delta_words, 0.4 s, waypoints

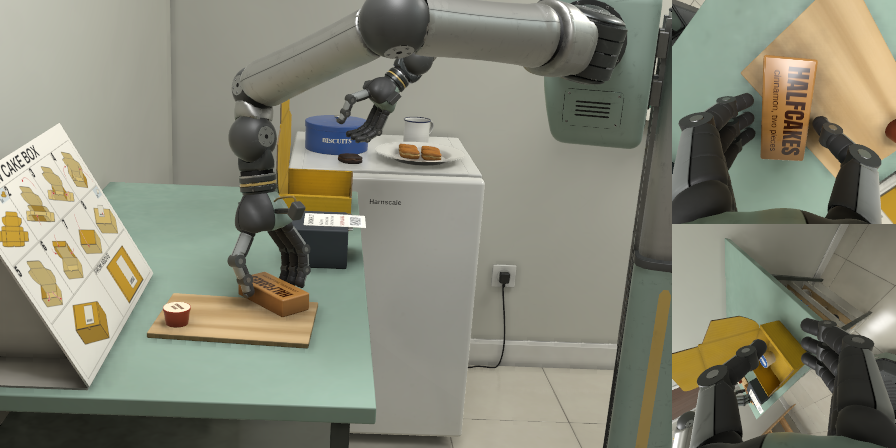R 50 408 2102, -67 69 -28, 57 72 40, 40, tips 0 -30 145, 23 28 147, 0 28 147, -23 28 146. L -86 519 1338, 15 97 -18, -75 -1 -66, 69, tips 0 44 145, 23 -42 147, 0 -43 147, -23 -43 147. Base. Camera 559, 1 30 95, 100 -4 0

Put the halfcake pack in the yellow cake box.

R right 0 close 1t500500500i500500500m500500500r500500500 L right 0 tipaway 0 close 10t500495500i500505500m500505500r500505500 B500500500
